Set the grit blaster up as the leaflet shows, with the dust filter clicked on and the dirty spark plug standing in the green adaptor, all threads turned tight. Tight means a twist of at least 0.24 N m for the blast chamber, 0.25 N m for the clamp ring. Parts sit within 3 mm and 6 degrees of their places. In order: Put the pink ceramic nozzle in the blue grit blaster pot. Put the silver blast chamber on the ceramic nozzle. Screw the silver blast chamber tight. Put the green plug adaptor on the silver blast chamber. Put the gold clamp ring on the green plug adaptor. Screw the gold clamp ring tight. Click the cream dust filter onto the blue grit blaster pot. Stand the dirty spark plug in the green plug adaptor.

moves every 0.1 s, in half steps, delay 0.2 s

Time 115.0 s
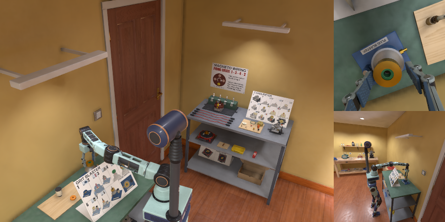C529 R357837655498600502443500418072e417767589

R500500500502424499500e499506498
R500500500502452499500
R500502500500484500500
R500500500
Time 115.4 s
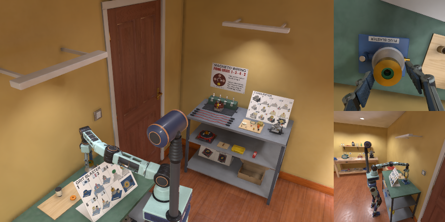C529 R357837655499600502496502400072e417767589

R500500500500500500460
R500500500500500500460
R500500500500502500460
R500500500500502500460
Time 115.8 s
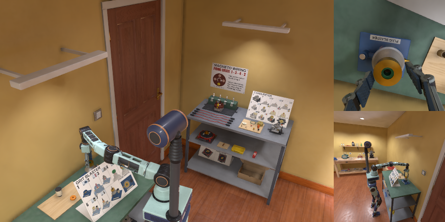C529 R357837655498600502499502400072e417767589

R501500494498500501460
R499500496500500500490
R499500496499500498490
R499500496499500498490
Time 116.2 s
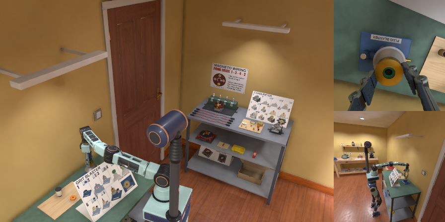C529 R357837656498600502499502400056e417767589

hold
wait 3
R501500494498516501500
R501500494498530501500
R501500494500526500500
